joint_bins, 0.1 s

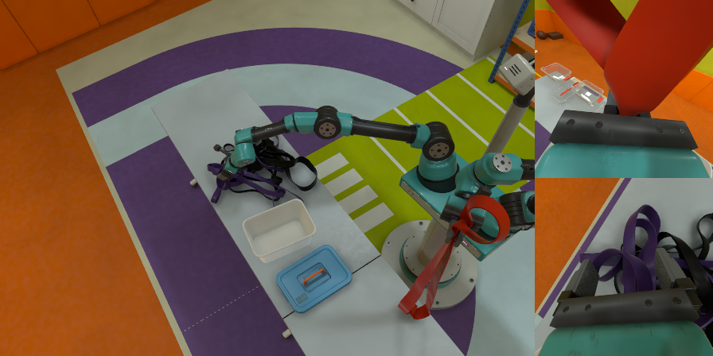R joints 35 59 37 144 -36 30, 777 -744 130, 42 -49 -77, -76 -65 0, 88. L joints -33 4 83 84 -59 72, 561 226 761, 90 44 -4, 44 -90 0, 11. Camera 1119 397 1805, -24 -49 -84, -82 57 -10

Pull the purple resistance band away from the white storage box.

129 132 125 128 129 128 238 128 128 128 128 128 128 18
